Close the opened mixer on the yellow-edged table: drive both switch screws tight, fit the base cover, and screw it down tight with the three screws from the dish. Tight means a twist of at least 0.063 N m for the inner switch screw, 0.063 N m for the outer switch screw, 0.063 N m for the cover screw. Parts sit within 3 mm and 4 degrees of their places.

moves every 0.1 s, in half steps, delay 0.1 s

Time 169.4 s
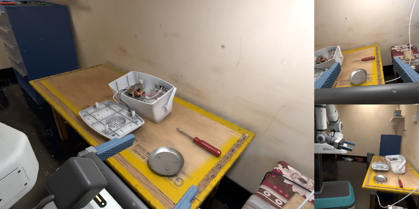C531 R501558298557524578576518438110e466450252

hold
R497504506499494499500
R495512514496486496460
R491526530490470490460
R485540546484454485460
R479554557478438480460
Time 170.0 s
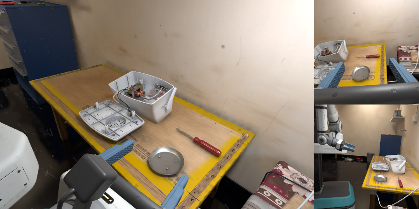C531 R499562302546526585586511450088e469453253

R474566560475426474467
R477578555476420470500
R480586545478418468500
R488590533477418465500
R499590521480420463500
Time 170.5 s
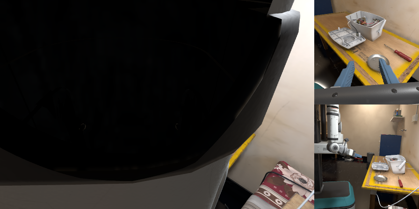C531 R493582316490540591597482518050e486464265

R516588515483422460500
R532584513484422458500
R544574514486422457500
R554564515488422454500
R563556520490422455500
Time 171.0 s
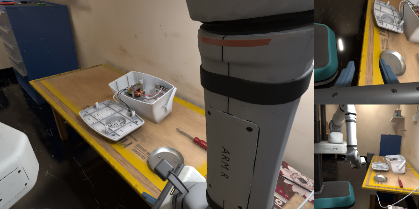C531 R500604320452563561546459578050e499477285

R568550527491422456500
R571542536493422458500
R570536543494420459500
R570530551494418462500
R569524558494418462500
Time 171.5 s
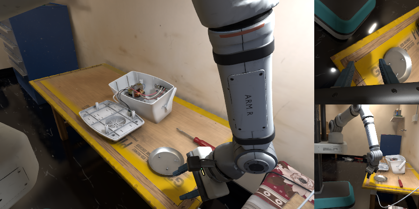C531 R518616330451585519465460585050e502483309

R566520564494418465500
R565518568496416466500
R562516574496416469500
R558510579493416472500
R550506584493414475500
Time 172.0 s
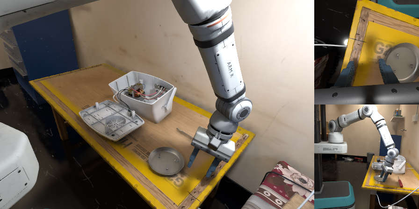C531 R536621348477597487407483532050e498488332

R544504590493414475500
R540500595494414478500
R539498596492416479500
R536500588491424481500
R531500575492434482500
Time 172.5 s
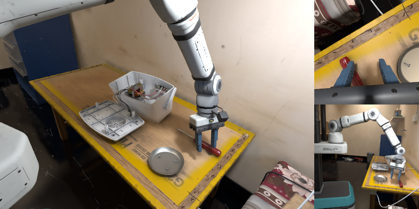C531 R547622373513596477410502456050e490492351

R523500557495450487500
R515498536497468492500
R506500520498484496500
R502500507500494497500
hold
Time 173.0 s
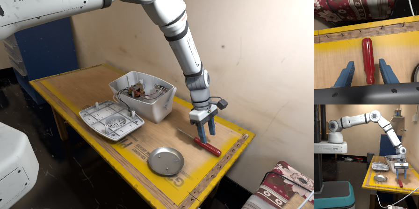C531 R551622385529594481430507428050e486495358

hold
hold
R501502499
R500508500
R497514500500500500495
R496524502
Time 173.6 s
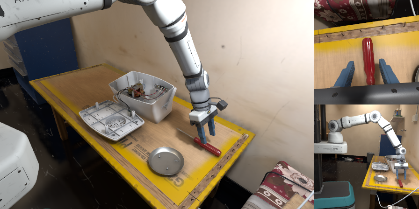C531 R551623385529594481431507428050e486496358

R497534500500500500494
R499538501
R499534501
R499522501
R500514500
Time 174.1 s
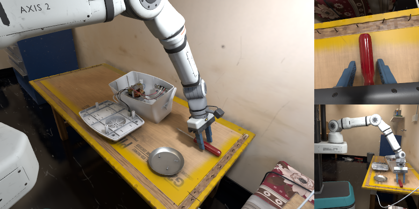C531 R550632385529594480431507428044e487503360

R500506500
hold
hold
R500500500500500500460
R500500500500500500460
R500500500500500500460
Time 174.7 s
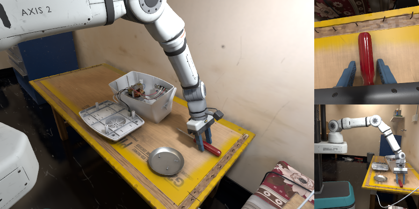C531 R550633385529594481431507428041e487504360

R500498500500500500463
hold
hold
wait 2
R499494499
R496486496500502500500
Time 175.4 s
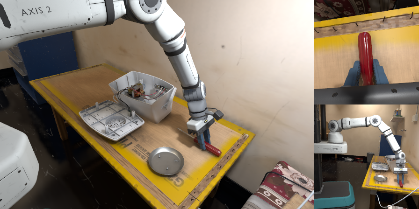C531 R550633385529594481431507428026e487504360

R487476488500510500500
R474470481499520501500
R451470468500536503500
R430472457499550504500
R409480451497562506500
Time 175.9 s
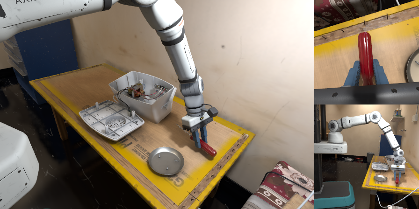C531 R542627379524594475418506444026e486497359

R394488453497570506500
R382496459497576506500
R379498472500578506500
R375502488502580507500
R375504499502580507500
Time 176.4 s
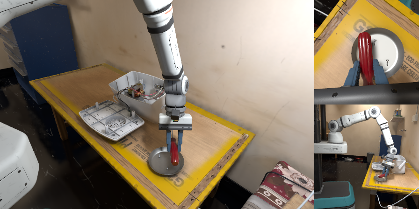C531 R514624369500594466400502506026e482486360

R386510511502576507500
R399516521502568507500
R420522521502554507500
R444528519502540504500
R467528513503526503500
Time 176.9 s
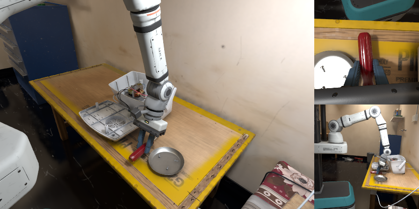C531 R488628372477594474421497561026e478484363

R483522509501514501500
R494514503
R499510501500500500514
hold
hold
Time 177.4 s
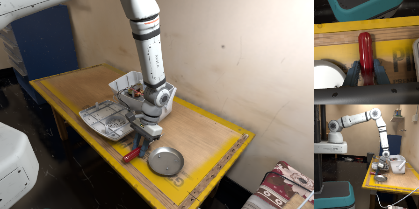C531 R484633373474594477427497568033e478489365

hold
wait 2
R500492500
R500484500500502500500
R500472494501506501503
R502464489501514501500
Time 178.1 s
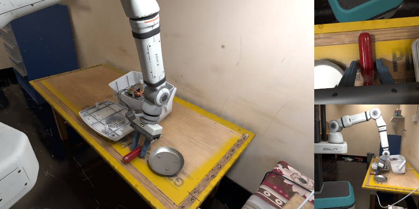C531 R484631373474594477427497569040e478487365

R503462476502528504500
R506464464503544508500
R507470452505560510500
R509476443506574511500
R510480439505582513500
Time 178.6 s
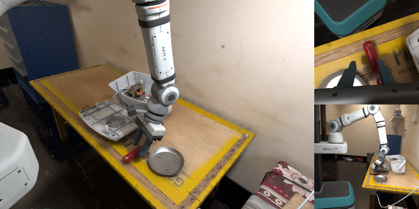C531 R485622366464593489453492588043e483479354

R510480436503584514500
R510480436503584514500
R510482436502584513500
R510482436502582513500
R512482437502582513500
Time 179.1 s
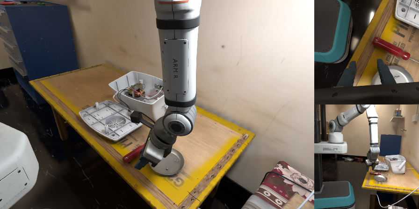C531 R489617349458588524529488595043e494474328

R513482436501584514500
R512482434499584513500
R512480432498584511500
R513480430498582511500
R513482430498582511500
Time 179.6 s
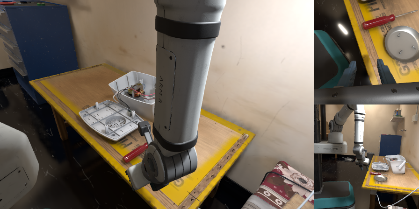C531 R492612332478584550588495547043e496469302

R513482430496582510500
R512482434495572509500
R511484444496560507500
R508488461496544504500
R503494476497528503500
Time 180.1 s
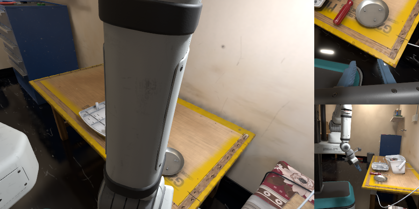C531 R495607314507585552598504480043e491463283

R502496489499512501500
hold
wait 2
B500500502
B500500508
B500500517
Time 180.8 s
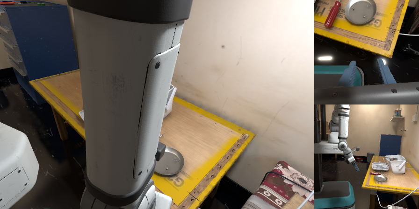C531 R496606311512586550594505467043e490462281

B500500529
R499500501 B500500541
B500500553
B499500565
B499500574
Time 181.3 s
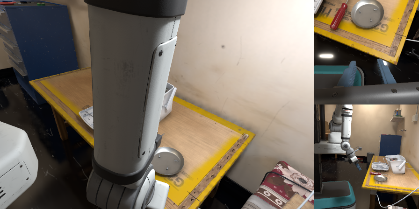C531 R494606318509586550597505474043e490462288

R500500500 B499500584
B499500594
R500502503 B499500602
R499500501 B500500610
B500499614
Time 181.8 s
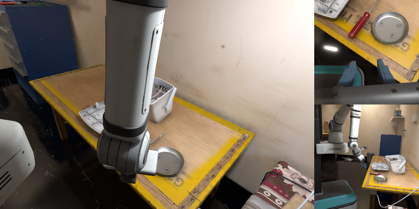C531 R485606336498586551600505495043e487462306

B499499618
R500500500 B501501622
B499499622
B499499620
B502502615
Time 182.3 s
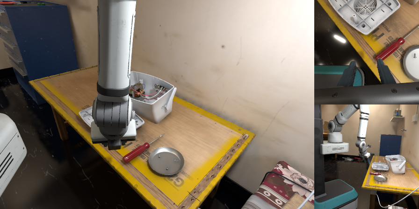C531 R466606359482586548596505526043e478462331

B500498611
B501500606
B502502601
B499498593
B501501584
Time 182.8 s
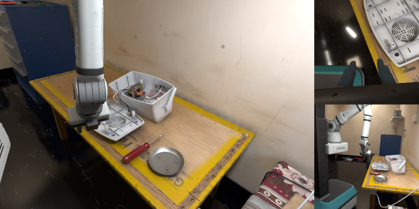C531 R440606375469586540584505554043e460462351

B501501578
B499499571
R504500498 B500501562
B500500553
B500501543
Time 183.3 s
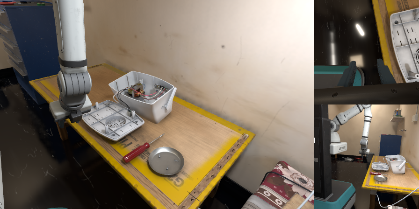C531 R422606380462586534572505569043e446462361

B500501530
hold
R503500500 B504501512
B511501508
B519501505
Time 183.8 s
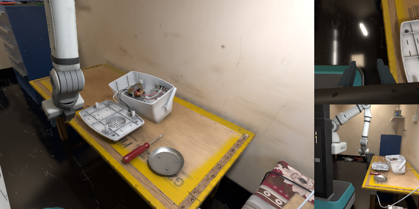C531 R415606381459586531567505574043e440462364

B526500503
B532500501
B538500500
B544500499
B549500499
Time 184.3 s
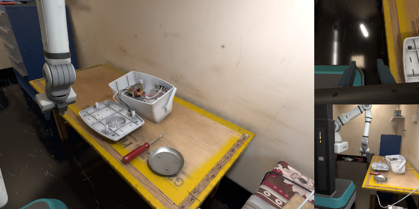C531 R404606392459586530566505575043e429462375

B553500499
B556500499
B558499498
B558499498
B558499498
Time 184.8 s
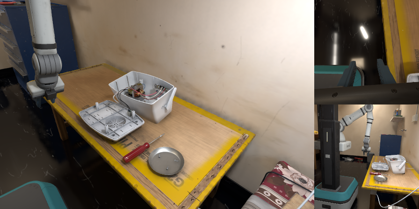C531 R385606413459586530566505575043e410462396

B557499498
B555499498
B551499498
B547499498
B542499498
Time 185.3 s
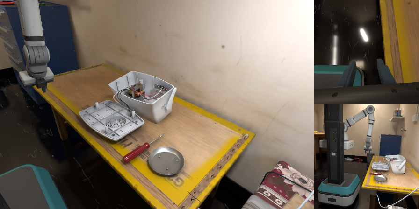C531 R365606435459586530566505575043e390462417

B536499498
B530499498
B523499499
B515498500
B508498501
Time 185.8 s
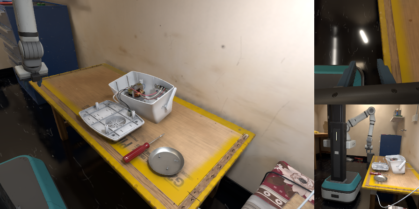C531 R353606448459586530567505574043e378462430

B502498498
B500498490
B500498478
B500499465
R501500499 B499499452
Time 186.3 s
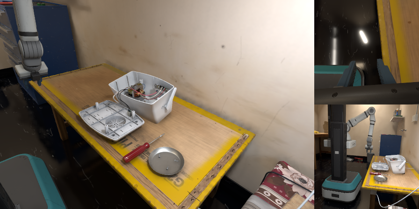C531 R353606449459586531568505573043e378462431

B500498439
R503500500500502500500 B500498427
B500499416
B501498404
B501498395
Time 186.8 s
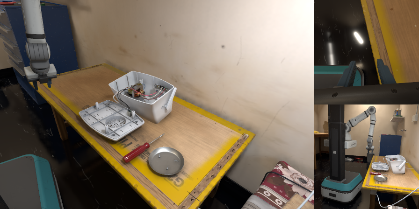C531 R368606445465586537579505562043e390462424

B500500390
R500498497 B500499385
B501498382
B499501382
B500498384
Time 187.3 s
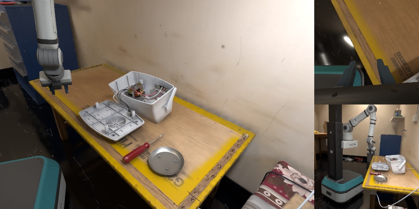C531 R393607434476586545593506537043e407462407

B500498386
B498501394
B500498400
B500500410
B498502421
